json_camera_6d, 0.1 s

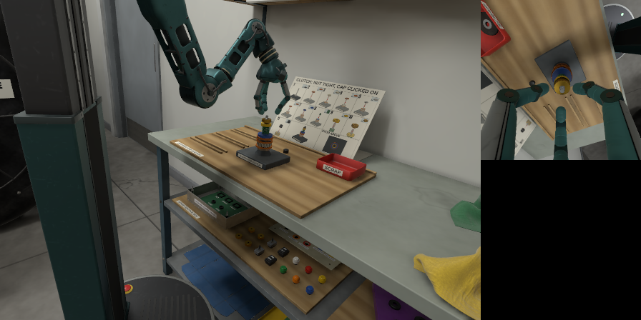R 94 -171 953, -6 92 39, -96 -16 23, 46, tips 0 -31 152, 27 16 152, -27 15 152. Base. Camera 398, 6 -92 -38
{"arm": {"position": [0.094, -0.171, 0.953], "rotation": [-0.272, 0.356, -0.894, -0.960, -0.162, 0.228], "gripper": 0.046, "thumb": [0.000, -0.031, 0.152], "index": [0.027, 0.016, 0.152], "middle": [-0.027, 0.015, 0.152]}, "base": [0.000, 0.000, 0.000]}

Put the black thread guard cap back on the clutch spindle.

{"arm": {"position": [0.115, -0.183, 0.969], "rotation": [-0.273, 0.354, -0.895, -0.960, -0.164, 0.228], "gripper": 0.038, "thumb": [0.000, -0.027, 0.152], "index": [0.023, 0.014, 0.152], "middle": [-0.023, 0.014, 0.152]}, "base": [0.000, 0.000, 0.001]}
